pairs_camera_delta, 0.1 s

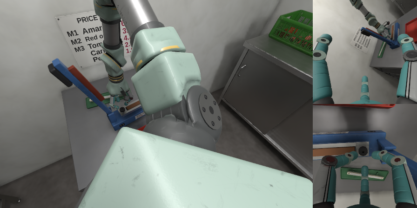R -176 -4 705, -8 66 74, -100 -1 -10, 35, tips 0 -26 146, 22 13 147, -22 13 146. L -427 147 193, 38 -67 64, 83 55 8, 142, tips 0 82 147, 71 -41 147, -71 -41 147. Base. Head -73 51. Camera 688, 0 -63 -77

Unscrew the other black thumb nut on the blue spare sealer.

R: position x=-1 y=+1 z=+2 rotation rx=+0.0 ry=-0.1 rz=-0.1 grip=+1 thumb thumb_x=+0 thumb_y=+0 thumb_z=+0 index index_x=+0 index_y=+0 index_z=+0 middle middle_x=+0 middle_y=+0 middle_z=+0 | L: position x=+0 y=+0 z=+0 | base forward=+0 left=+0 turn_left=+0.0
